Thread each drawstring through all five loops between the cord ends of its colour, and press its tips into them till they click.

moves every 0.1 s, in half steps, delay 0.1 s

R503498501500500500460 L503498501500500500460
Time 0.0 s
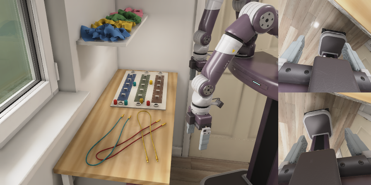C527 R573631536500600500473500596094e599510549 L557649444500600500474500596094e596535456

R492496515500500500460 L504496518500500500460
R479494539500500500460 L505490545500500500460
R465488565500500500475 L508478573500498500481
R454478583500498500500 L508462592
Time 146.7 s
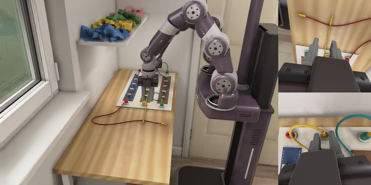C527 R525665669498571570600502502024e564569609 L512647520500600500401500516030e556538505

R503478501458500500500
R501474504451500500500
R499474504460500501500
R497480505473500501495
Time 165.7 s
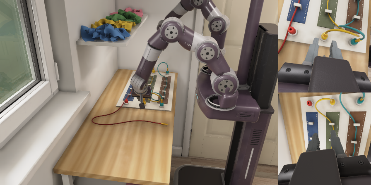C527 R521634643476592532597524502030e582538600 L506659545509576565599502485030e534556502

R442544422498502524500 L513470458449500507500
R442546422493502517500 L517466437437500509500
R443546424488502508500 L518464422436500509500
R443548426485504499500 L516466416437500509500
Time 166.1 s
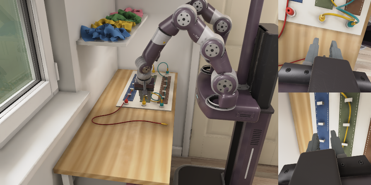C527 R508644626463588531592539500030e578545595 L509652534504595531599501484030e546544504

R444552428480504490500 L509474427450500508500
R445556432477506480500 L507484447468500506500
R447560438473508469500 L507492472484500501500
R452562440468506462500 L503496490
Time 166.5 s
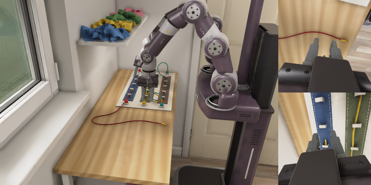C527 R496656611476595519596526490030e562552593 L512647520500600502599501484030e556538505

R468552454470504468500
R485534474480502477500
R496516489488500489500
R501504496495500497500
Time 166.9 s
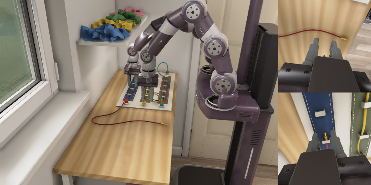C527 R489666603498600502599502485030e545564595 L511647520500600500599500484030e556537505

hold
hold
hold
hold
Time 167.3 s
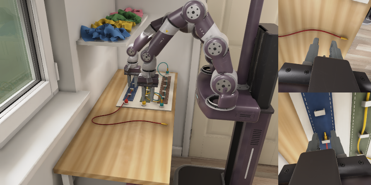C527 R489666602498600500599502485030e544566595 L512647520500600500599500484030e556537505

R501498502
hold
hold
R503500501
hold
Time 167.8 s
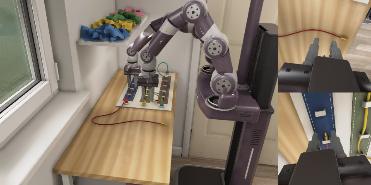C527 R489666603498600500599502485030e544566595 L512647520500600500599500484030e556537505

R502498499
R501506497
R501522496499502498500
R501528496499502498490
